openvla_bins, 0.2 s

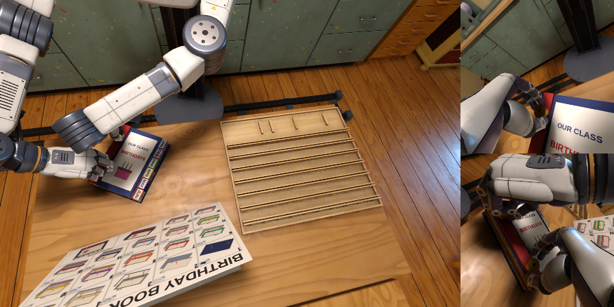R -375 42 593, -8 39 92, 97 -18 16, 30, tips 15 24 124, 24 69 125, 6 70 125, -10 40 66, -22 39 60. L -339 -62 642, -8 40 92, 38 86 -34, 17, tips 14 -30 124, 24 -63 125, 6 -61 125, -10 -43 56, -22 -42 51. Base. Camera 656, 8 -39 -92

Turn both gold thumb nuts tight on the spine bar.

128 128 128 128 128 128 80 128 128 128 128 128 128 128 128 128 128 128 128 128 128 128 128 128 128 129 127 129 6 128 128 128 128 128 128 128 128 128 128 128 128 128 128 128 128 128 128
